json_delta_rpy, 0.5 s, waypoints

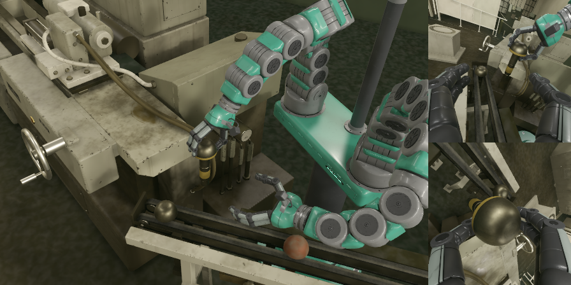R 638 73 230, 55 7 -83, 83 9 56, 51, tips 0 -37 145, 12 32 147, -12 30 147. L 604 284 244, 43 -88 -20, -85 -47 24, 99, tips 0 59 146, 12 -58 147, -12 -58 147. Camera 991 865 1066, -32 -66 -68, -90 43 1

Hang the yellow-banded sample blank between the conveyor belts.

{"right": {"position": {"x": 1.6, "y": 70.4, "z": 1.8}, "rotation": {"roll": 0.0, "pitch": 1.1, "yaw": -19.8}, "grip": 0.29, "thumb": {"thumb_x": 0.0, "thumb_y": 31.5, "thumb_z": -9.0}, "index": {"index_x": 0.0, "index_y": -26.2, "index_z": -8.1}, "middle": {"middle_x": 0.0, "middle_y": -23.2, "middle_z": -7.1}}, "left": {"position": {"x": -12.4, "y": 110.5, "z": 14.6}, "rotation": {"roll": 4.3, "pitch": 1.5, "yaw": 13.6}, "thumb": {"thumb_x": 0.0, "thumb_y": 0.7, "thumb_z": -0.1}, "index": {"index_x": 0.0, "index_y": -0.3, "index_z": 0.0}, "middle": {"middle_x": 0.0, "middle_y": -0.3, "middle_z": 0.7}}}
